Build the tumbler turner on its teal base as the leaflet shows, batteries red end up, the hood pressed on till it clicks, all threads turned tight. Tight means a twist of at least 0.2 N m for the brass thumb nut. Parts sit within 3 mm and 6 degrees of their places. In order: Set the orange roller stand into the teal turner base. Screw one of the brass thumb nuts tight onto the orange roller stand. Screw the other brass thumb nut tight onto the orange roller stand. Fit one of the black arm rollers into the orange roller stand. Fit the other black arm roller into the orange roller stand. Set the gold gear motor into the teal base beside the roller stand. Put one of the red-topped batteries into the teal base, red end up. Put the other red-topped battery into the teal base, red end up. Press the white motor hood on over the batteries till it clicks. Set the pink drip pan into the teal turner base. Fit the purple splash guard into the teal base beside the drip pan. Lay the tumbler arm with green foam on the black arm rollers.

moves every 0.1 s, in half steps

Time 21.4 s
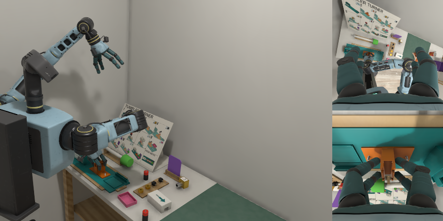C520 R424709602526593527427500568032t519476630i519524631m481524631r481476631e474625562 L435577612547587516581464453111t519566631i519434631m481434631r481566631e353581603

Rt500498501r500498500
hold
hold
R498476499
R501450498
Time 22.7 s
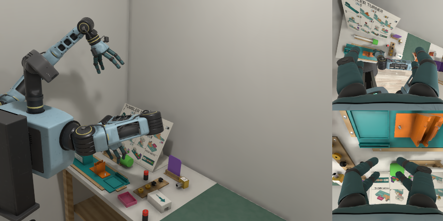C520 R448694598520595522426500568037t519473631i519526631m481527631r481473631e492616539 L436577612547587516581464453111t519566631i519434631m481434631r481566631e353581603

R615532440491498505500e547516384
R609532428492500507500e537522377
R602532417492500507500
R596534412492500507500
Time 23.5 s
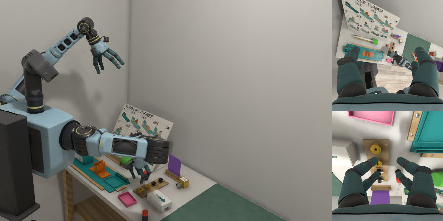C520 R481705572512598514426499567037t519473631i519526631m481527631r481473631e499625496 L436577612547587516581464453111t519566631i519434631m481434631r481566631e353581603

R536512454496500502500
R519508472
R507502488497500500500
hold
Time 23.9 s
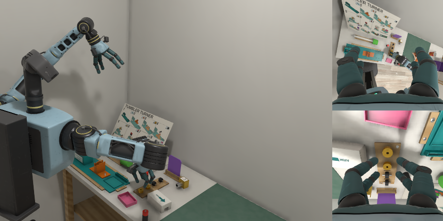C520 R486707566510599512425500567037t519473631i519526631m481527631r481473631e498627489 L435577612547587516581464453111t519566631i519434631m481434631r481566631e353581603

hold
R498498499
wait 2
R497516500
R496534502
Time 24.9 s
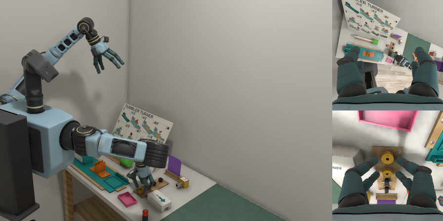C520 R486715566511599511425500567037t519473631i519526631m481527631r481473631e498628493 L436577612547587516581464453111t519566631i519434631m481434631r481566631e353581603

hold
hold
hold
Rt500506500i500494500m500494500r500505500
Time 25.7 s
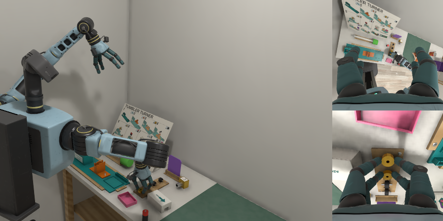C520 R486716566511599511425500567023t519481632i519520632m481516631r481483631e499628494 L435577612547587516581464453111t519566631i519434631m481434631r481566631e353581603

Rt500517491i500472486m500478488r500522488
Rt500520490i500469483m500475486r500525486
Ri500469483m500483491r500518490
Rt500518492m500486493r500516492
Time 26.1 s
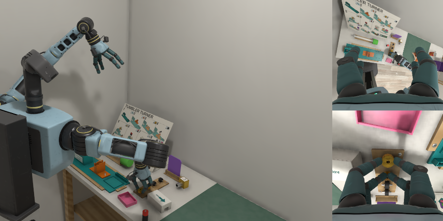C520 R486716566511599511425500567019t519483630i519519631m481507626r481491626e499628493 L435576612547587516581464453111t519566631i519434631m481434631r481566631e353581603

Ri500469483m500488494r500514493
R500500503
hold
hold
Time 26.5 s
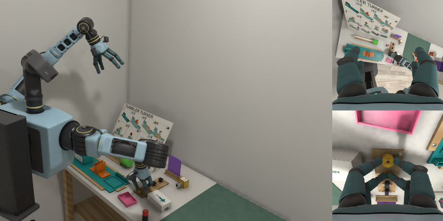C520 R486716566511599511426500567019t519483630i519518631m481507626r481491626e499628493 L435576612547587516581464453111t519566631i519434631m481434631r481566631e353581603

R500476503m500489495r500514494
R498452506
R483430522500498500500m500486492r500511495
R462422539500492500500r500514492
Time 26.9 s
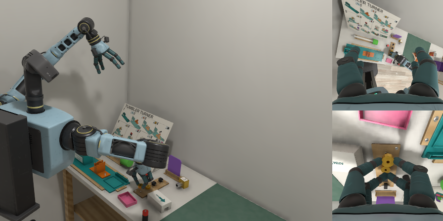C520 R485709568511599512425500566019t519483630i519518631m481505626r481494626e498627492 L436577612547587516581465454111t519566631i519434631m481434631r481566631e353581603

R450434555500472500500
R445452561500450500500
R440470570500434500500
R433480577500428500500
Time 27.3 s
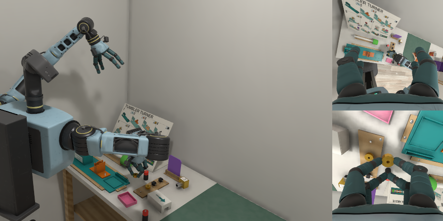C520 R477701577508599513413500549019t519483630i519518631m481505626r481494626e500624501 L435577612547587516581464454111t519566631i519434631m481434631r481566631e353581603

R422484584502426501500
R413486589502424501500
R407486587502424501500
R401488582502424501500e477486611
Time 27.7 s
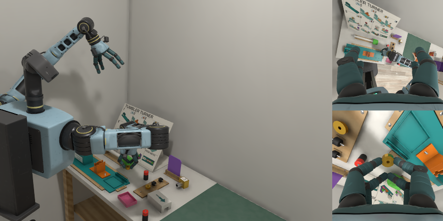C520 R464699591501599515400500508019t519483630i519518631m481505626r481494626e499622519 L435577612547587516581465454111t519566631i519434631m481434631r481566631e353581603

R395488573503426500500
R390486567503426500500
R385486557502426501500
R381486549502424501500
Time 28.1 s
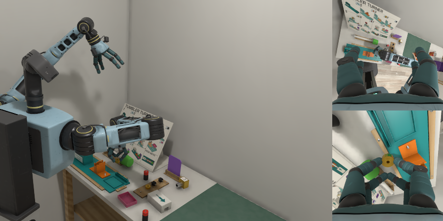C520 R444697604494599514408500461019t519483630i519518631m481505626r481494626e494621536 L435577612547587516581465453111t519566631i519434631m481434631r481566631e353581603

R378488540502424501500e450500588
R381492532502424501500e446502582
R392494525502426501500e446502572
R404502522500428500500
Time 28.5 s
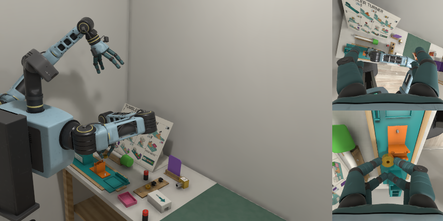C520 R426696609488599510433500426019t519483630i519518631m481505626r481494626e485621550 L435577613547587516581464454111t519566631i519434631m481434631r481566631e353581604

R411512520500440500500
R415522518502454501500t500517493
R429538513502472501500
R447548510
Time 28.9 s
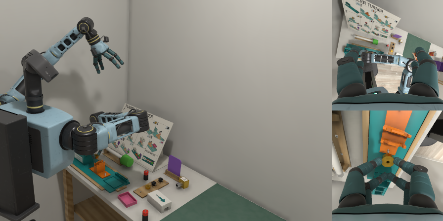C520 R413700612486599507454500411019t519483630i519518631m481505626r481494626e476624559 L435577612547587516581464453111t519566631i519434631m481434631r481566631e353581603

R471542505
R486530502
R496514499
hold
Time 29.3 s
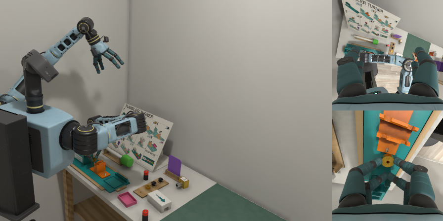C520 R410705613486599507455500411019t519483630i519518631m481505626r481494626e473628562 L435577612547587516581464453111t519566631i519434631m481434631r481566631e353581603

hold
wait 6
R501500498
R505502496
R508504496
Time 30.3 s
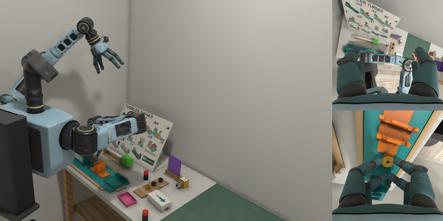C520 R410706613485599507454500411019t519483630i519518631m481505626r481494626e474628562 L435577612547587516581464453111t519566631i519434631m481434631r481566631e353581603

R506508495
R502512497
R500514497i501469482e495504504
R498514499e494504505
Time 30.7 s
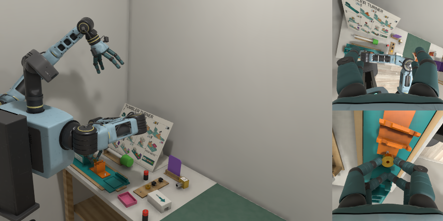C520 R411708613485599507454500411019t519483630i519518630m481505626r481494626e474629561 L435576612547587516581464453111t519566631i519434631m481434631r481566631e353581603

R500514497e494504505
R500514497
R498512499
R498514499
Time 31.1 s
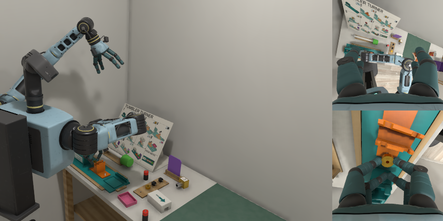C520 R411710613485599507454500411019t519482630i519518630m481505626r481494626e473629562 L435577612547587516581464453111t519566631i519434631m481434631r481566631e353581603

R498514499
R500514497
R500514497
R500512497
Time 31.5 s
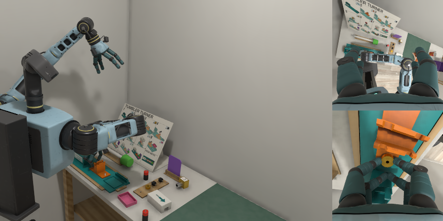C520 R411712613485599507455500411019t519482630i519518630m481505626r481494626e473631562 L435577612547587516581464453111t519566631i519434631m481434631r481566631e353581603

R498510499
hold
hold
hold
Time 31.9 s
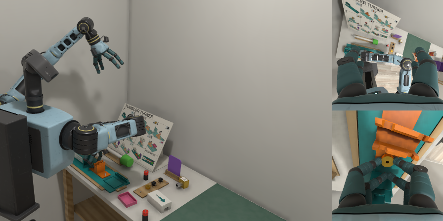C520 R411714613485599507455500411019t519482630i519517630m481505626r481494626e473631562 L435577613547587516581464453111t519566631i519434631m481434631r481566631e353581603

hold
R502498501500516500500
R503500502500532500500
R503500502501546498500
R503500502501548498500t500513495i501476488m500490494r500511494
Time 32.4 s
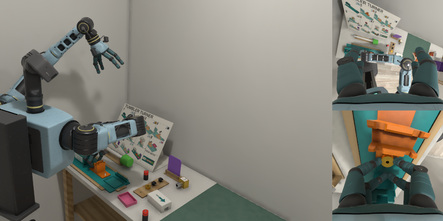C520 R412714613487599509443500418019t519482630i519518630m481505626r481494626e473631562 L435576612547587516581464453111t519566631i519434631m481434631r481566631e353581603

R503500502500534500500t500505499i500492497m500497498r500504498
Rt500499500i500501500m500501500r500499500
Rt500497500i500503500m500503500r500497500
R500500497500502500500
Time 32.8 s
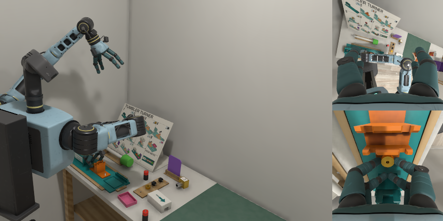C520 R412714614488599511431500427023t519480630i519520630m481507626r481493626e473632562 L435577612547587516581464453111t519566631i519434631m481434631r481566631e353581603

hold
R500500497500500497500t500501500r500499500
R509502489493500492500e492492507
R518504481488500486500t500502501i500498501m500511505r500490505
